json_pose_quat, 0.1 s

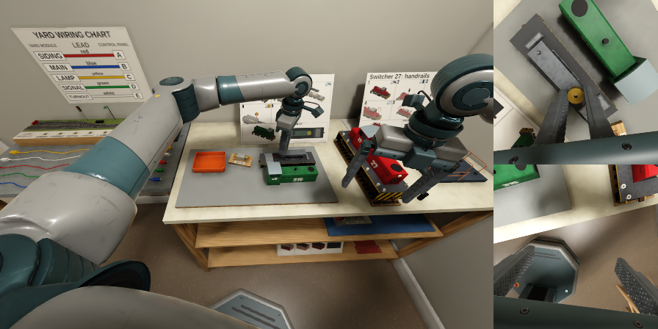R 486 -192 193, 0 0 -100, 0 -100 0, 128. L 676 64 90, 0 0 -100, -99 17 0, 25. Camera 131 26 563, 64 23 -73, 33 -94 0
{"right": {"position": [0.486, -0.192, 0.193], "rotation": [0.000, -1.000, 0.000, 0.001], "gripper": 0.128}, "left": {"position": [0.676, 0.064, 0.090], "rotation": [0.001, 0.645, -0.764, -0.001], "gripper": 0.025}}

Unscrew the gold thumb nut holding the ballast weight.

{"right": {"position": [0.486, -0.193, 0.193]}, "left": {"position": [0.677, 0.063, 0.089], "rotation": [0.001, 0.859, -0.512, -0.001], "gripper": 0.000}}
